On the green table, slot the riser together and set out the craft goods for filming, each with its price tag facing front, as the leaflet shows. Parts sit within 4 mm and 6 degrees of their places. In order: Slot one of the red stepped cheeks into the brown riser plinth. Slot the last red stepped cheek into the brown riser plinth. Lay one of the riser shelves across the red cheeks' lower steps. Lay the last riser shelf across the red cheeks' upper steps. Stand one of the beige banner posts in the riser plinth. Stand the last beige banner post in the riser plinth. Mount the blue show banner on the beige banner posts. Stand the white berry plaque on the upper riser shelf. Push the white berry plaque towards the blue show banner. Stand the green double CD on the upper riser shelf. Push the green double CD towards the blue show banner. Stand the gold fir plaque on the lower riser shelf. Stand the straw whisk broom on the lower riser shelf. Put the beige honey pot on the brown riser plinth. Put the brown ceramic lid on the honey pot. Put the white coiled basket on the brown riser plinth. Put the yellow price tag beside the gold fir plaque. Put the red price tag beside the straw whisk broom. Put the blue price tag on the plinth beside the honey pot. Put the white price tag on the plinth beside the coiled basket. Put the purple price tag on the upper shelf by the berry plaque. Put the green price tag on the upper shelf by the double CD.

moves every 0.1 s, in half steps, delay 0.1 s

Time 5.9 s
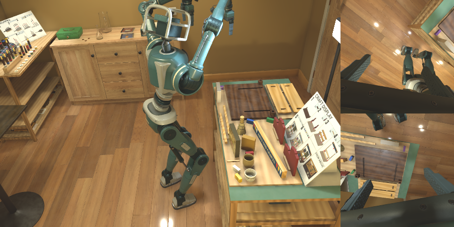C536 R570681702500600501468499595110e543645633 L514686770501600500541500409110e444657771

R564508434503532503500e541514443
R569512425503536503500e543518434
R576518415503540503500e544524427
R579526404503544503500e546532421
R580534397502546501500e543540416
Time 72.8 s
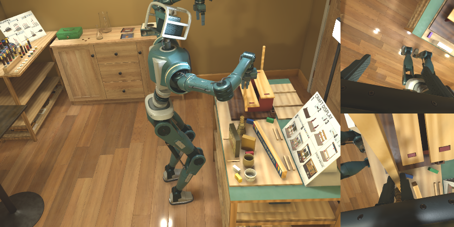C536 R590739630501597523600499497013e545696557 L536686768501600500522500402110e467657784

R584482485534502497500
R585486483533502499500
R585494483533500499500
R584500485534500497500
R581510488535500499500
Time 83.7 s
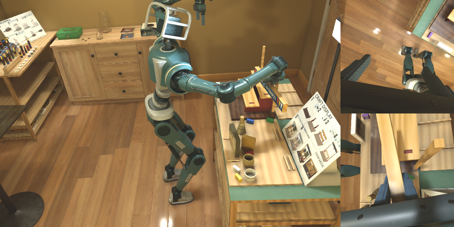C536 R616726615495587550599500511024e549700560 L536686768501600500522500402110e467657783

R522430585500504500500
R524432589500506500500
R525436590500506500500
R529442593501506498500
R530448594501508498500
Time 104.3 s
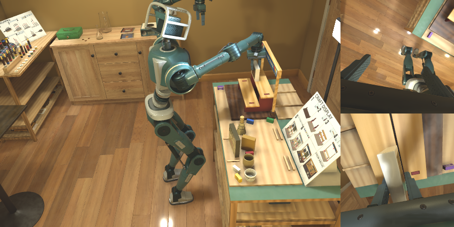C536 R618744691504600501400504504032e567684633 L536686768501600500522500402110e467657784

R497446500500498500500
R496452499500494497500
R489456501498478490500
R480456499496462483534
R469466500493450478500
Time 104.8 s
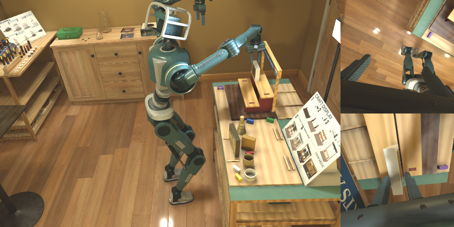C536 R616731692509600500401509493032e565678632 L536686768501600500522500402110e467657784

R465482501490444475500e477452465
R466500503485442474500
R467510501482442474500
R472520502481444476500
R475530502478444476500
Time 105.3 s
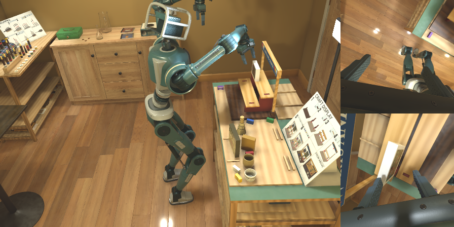C536 R607729692533594499423526443066e560667624 L536686768501600500522500402110e467657783

R479538503475446476500
R483546501473448477500
R492554501470448477500
R500560500468450476500
R513568500467456477500
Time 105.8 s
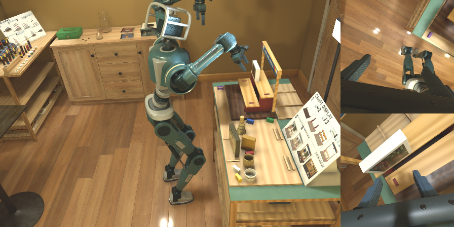C536 R603741692554584498467520408066e558664624 L536686768501600500522500402110e467657783

R523570498469462481500
R529558496478472486500e524540515
R529544496485480490500e528546501
R518524497e518530497
R506506500498498499500
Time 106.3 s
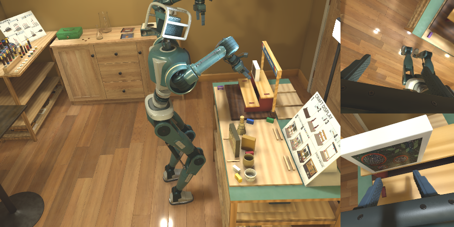C536 R609756692566575498496501400066e562672630 L536686768501600500522500402110e467657783

hold
hold
R513500500
R524498500
R528498498498500499500
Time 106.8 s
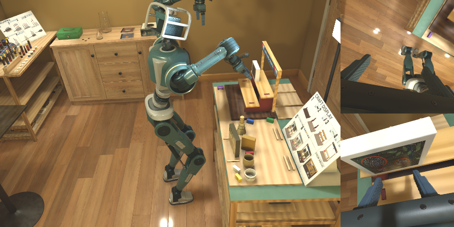C536 R611756692567574498496501400066e563674630 L536686768501600500522500402110e467657783

R528500498e511518491
R526500501e513524488
R525500498e512520489
R528500498
R527500499
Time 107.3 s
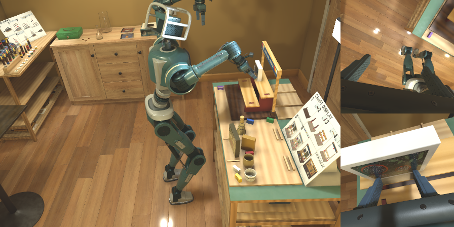C536 R618756691567574498496500400066e566678628 L536686768501600500522500402110e467657783

R527500499
R525500498
R517502499
hold
hold
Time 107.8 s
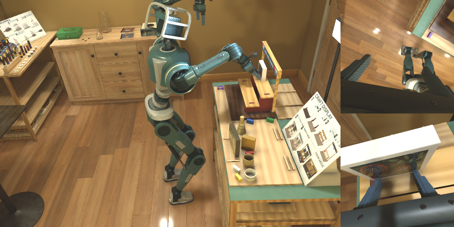C536 R624756691567574498496500400066e567681628 L536686768501600500522500402110e467657783

hold
R487486500502502501500
R474474496504504501500
R460468479509508505500
R450466457511512509500
R443464438514516512500
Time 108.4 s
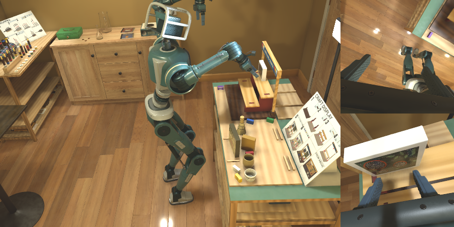C536 R619752689566575498493504400066e566677624 L536686768501600500522500402110e467657783

R439466427517520511500e478462418
R443470419517520511500e473468411
R447472415515522513474
R449476412514522515500
R452478412514522515500
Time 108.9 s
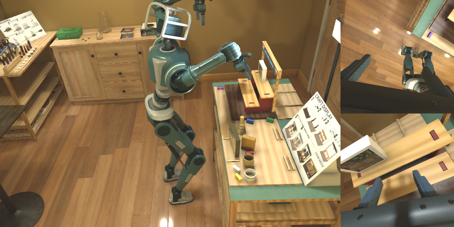C536 R604743670557582499475516404061e560668601 L536686768501600500522500402110e467657784

R455482411514524515500
R456484410514524515500e451508403
R457486408512524513500e446514406
R457488408512524513500e444530405
R460492408511524515500e450556405
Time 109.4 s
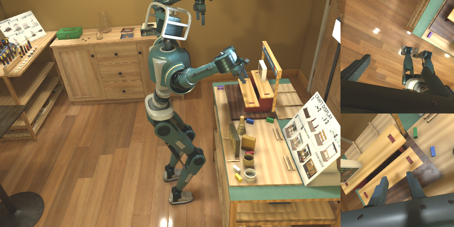C536 R592737645547588499454524415040e548670575 L536686768501600500522500402110e467657784

R464494406511526515500e446568409
R466498405511526515500e439566421
R464498406510526516500e438574428
R466500408508526515500e441584439
R467506406508528515500
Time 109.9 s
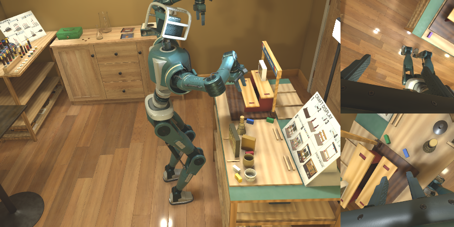C536 R582735620535594500432525431040e532687551 L536686768501600500522500402110e467657783

R468508405508528515500
R469510407505528515500
R469514407505528515500
R470518406505528515500
R470522406505528515500
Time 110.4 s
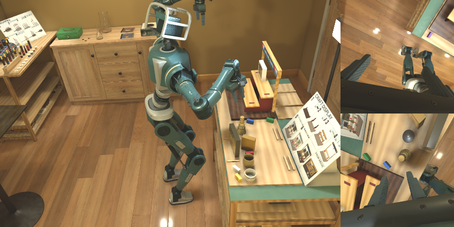C536 R574737595522597500415520452040e516710541 L536686768501600500522500402110e467657783

R470528409503528515500
R472534410503530515500e440536496
R472540413503530515500e439516498
R473548421501528514500e443502499
R475552431501526514500e449492498
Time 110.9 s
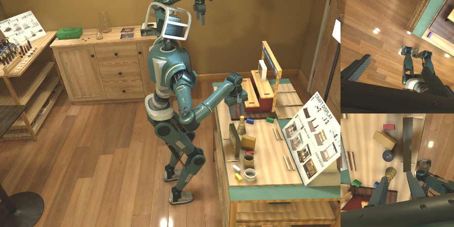C536 R566745571509600501403509477040e501723539 L536686768501600500522500402110e467657784

R482548453499520510500e462486499
R490538475499514507500e477486499
R497522492e490492499
Re500496500
hold
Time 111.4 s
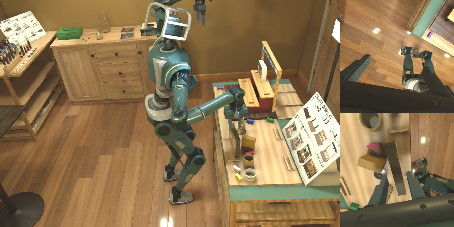C536 R562756560501600500400501493040e492721539 L536686768501600500522500402110e467657783

hold
R500528500
R500554500500502500500
R500560500
R500550500
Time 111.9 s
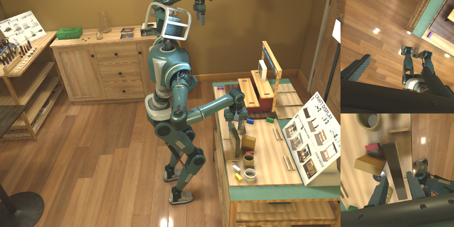C536 R563762560501600500400501493040e491720539 L536686768501600500522500402110e467657783

R500538500
R500526500
R500514500
hold
hold
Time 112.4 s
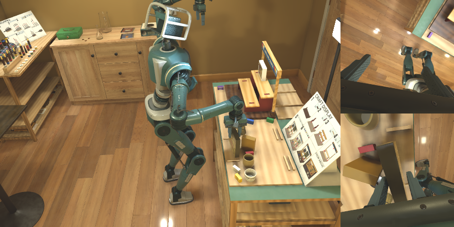C536 R563772560501600500400501493040e489720539 L536686768501600500522500402110e467657783

R502498501500500500479
hold
hold
R500500500
hold
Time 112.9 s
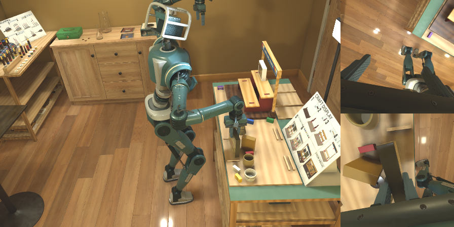C536 R563772560501600500400501493024e490720539 L536686768501600500522500402110e467657783

hold
R500500500500500500492
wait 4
R499474504e500506500
R498446511e507510501
R497424529
R498412548
R502412565500502500500
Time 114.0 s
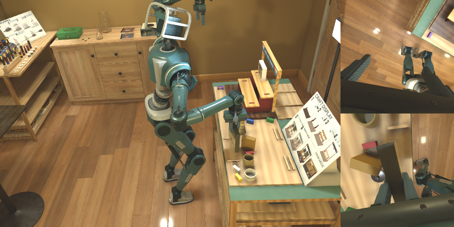C536 R562762563501600500400501494024e491721539 L536686768501600500522500402110e467657783

R510416574
R519422577500502500500
R526424580500504500500
R535430580501504498500
R542436580501504498500
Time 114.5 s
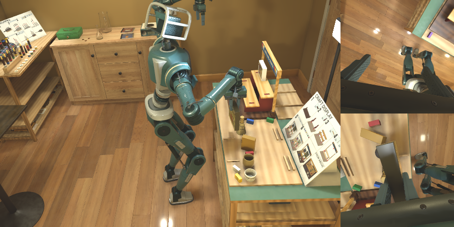C536 R565739583501600500400501496024e510712539 L536686768501600500522500402110e467657783

R549440581
R555444581500504497500e590440543
R560450580500504497500
R563454580500504497500
R567462581501504498500
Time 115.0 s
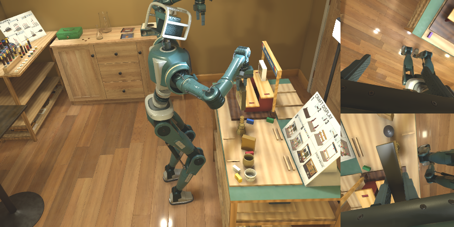C536 R579723605502600500400502499024e535697550 L536686768501600500522500402110e467657783

R570470581e565444572
R575478582501502498500e557446575
R576484581501504496500
R575496582
R573508584501502498500
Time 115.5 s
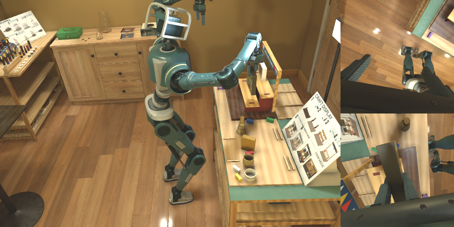C536 R597716628503600501400503503024e553684570 L536686768501600500522500402110e467657783

R569524583501502498500
R564536579500502497500
R548548564
R531554547
R515550526
